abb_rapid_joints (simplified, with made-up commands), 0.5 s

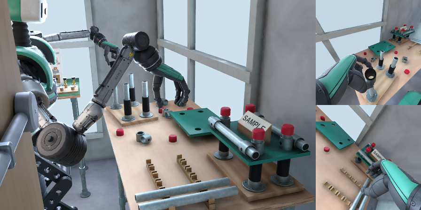R joints 37 56 4 115 63 -101 13, 462 -349 282, 0 0 -100, 99 16 0, 44, tips 15 18 125, 21 77 126, 3 76 126, -13 77 122, -28 79 109. L joints 47 102 -41 89 145 -69 -23, 413 445 279, -11 -54 -83, -96 29 -6, 17, tips 12 -24 124, 27 -67 126, 7 -45 63, -10 -43 56, -22 -42 51. Torso joints 294. Base. Camera 183 -1182 566, 27 91 -32, 96 -29 -3
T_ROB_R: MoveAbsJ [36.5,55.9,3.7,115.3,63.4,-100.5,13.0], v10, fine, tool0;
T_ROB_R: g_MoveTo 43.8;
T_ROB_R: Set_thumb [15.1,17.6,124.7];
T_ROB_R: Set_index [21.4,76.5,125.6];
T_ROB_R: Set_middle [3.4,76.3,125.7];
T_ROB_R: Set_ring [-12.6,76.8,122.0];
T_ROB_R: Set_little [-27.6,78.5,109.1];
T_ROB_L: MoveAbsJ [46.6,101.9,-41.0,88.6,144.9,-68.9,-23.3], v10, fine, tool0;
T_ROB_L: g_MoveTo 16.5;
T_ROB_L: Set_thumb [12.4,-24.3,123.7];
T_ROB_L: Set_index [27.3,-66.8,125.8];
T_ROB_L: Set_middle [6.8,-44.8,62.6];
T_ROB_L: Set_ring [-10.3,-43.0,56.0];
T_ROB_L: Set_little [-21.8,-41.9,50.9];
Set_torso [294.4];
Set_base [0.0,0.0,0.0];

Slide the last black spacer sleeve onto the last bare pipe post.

T_ROB_R: MoveAbsJ [36.5,55.9,3.6,115.4,63.4,-100.5,13.1], v10, fine, tool0;
T_ROB_R: g_MoveTo 44.1;
T_ROB_R: Set_thumb [15.2,17.4,124.7];
T_ROB_R: Set_index [21.4,77.2,125.5];
T_ROB_R: Set_ring [-12.6,76.3,122.0];
T_ROB_R: Set_little [-27.7,78.6,109.1];
T_ROB_L: MoveAbsJ [46.7,101.8,-40.2,88.3,144.6,-69.6,-22.7], v20, fine, tool0;
T_ROB_L: g_MoveTo 1.8;
T_ROB_L: Set_thumb [24.5,-55.3,112.8];
T_ROB_L: Set_index [20.5,-35.4,110.9];
T_ROB_L: Set_middle [6.8,-44.8,62.5];
T_ROB_L: Set_ring [-10.6,-42.6,55.5];
T_ROB_L: Set_little [-21.4,-41.9,50.9];
